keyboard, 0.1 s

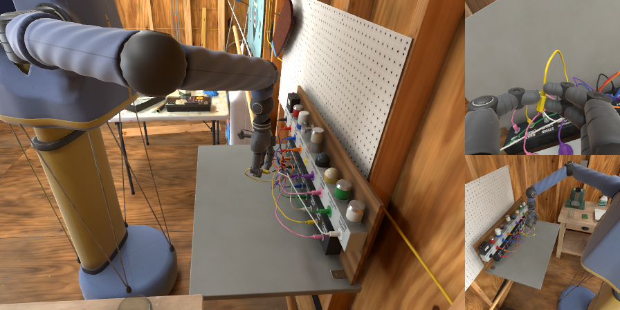R 113 650 890, 5 100 -1, 41 -2 91, 4, tips 0 -15 157, 15 10 160, -15 13 160. Base. Camera 837, 1 54 84, 100 -1 0

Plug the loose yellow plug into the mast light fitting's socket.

> d15 r5 w17 q6 x4
